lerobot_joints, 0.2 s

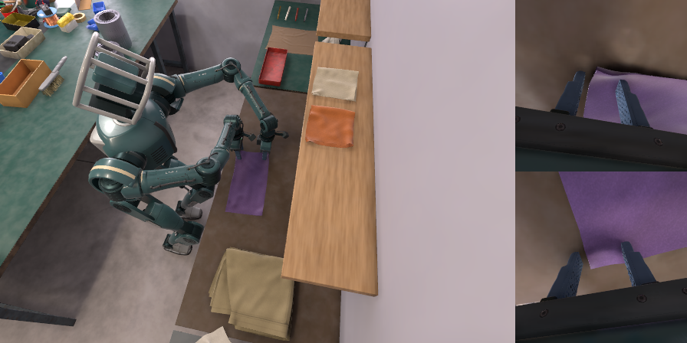R joints 85 -20 -101 70 82 -82 89, 379 178 796, 12 -5 -99, 4 -100 5, 52. L joints 93 38 -110 87 98 -71 -130, 500 190 796, -5 -6 -100, 5 -100 6, 42. Torso joints 313. Base. Camera 598 -609 1929, -9 52 -85, 99 17 0
{"right_j1.pos": 85.0, "right_j2.pos": -19.5, "right_j3.pos": -101.4, "right_j4.pos": 70.1, "right_j5.pos": 81.7, "right_j6.pos": -82.1, "right_j7.pos": 88.9, "right_grip.pos": 47, "left_j1.pos": 93.4, "left_j2.pos": 37.6, "left_j3.pos": -110.5, "left_j4.pos": 87.2, "left_j5.pos": 98.4, "left_j6.pos": -71.3, "left_j7.pos": -130.3, "left_grip.pos": 38, "t1.pos": 312.6, "forward.pos": 0.0, "left.pos": 0.0, "turn_left.pos": 0.0}

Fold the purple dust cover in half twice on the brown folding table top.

{"right_j1.pos": 84.8, "right_j2.pos": -19.6, "right_j3.pos": -101.5, "right_j4.pos": 70.1, "right_j5.pos": 81.5, "right_j6.pos": -81.8, "right_j7.pos": 88.9, "right_grip.pos": 47, "left_j1.pos": 93.3, "left_j2.pos": 37.6, "left_j3.pos": -110.5, "left_j4.pos": 87.3, "left_j5.pos": 98.3, "left_j6.pos": -71.2, "left_j7.pos": -130.2, "left_grip.pos": 38, "t1.pos": 312.6, "forward.pos": 0.1, "left.pos": 0.0, "turn_left.pos": 0.0}
